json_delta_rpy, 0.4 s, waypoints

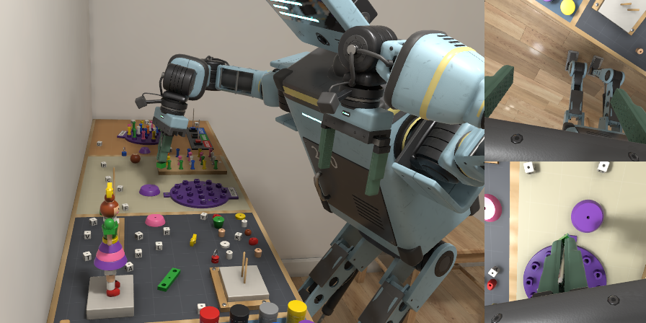R 424 -334 117, 21 1 -98, 4 -100 0, 2. L 321 244 280, 0 0 -100, 0 -100 0, 110. Base. Camera 876 809 576, -49 -80 -35, -86 50 8

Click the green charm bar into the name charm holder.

{"right": {"position": {"x": -69.7, "y": -128.7, "z": -0.1}, "rotation": {"roll": 0.0, "pitch": 0.3, "yaw": -11.4}, "grip": 0.00}, "left": {"position": {"x": 0.2, "y": 0.4, "z": -0.1}}, "base": {"forward": 0.1, "left": 0.0, "turn_left": 0.0}}
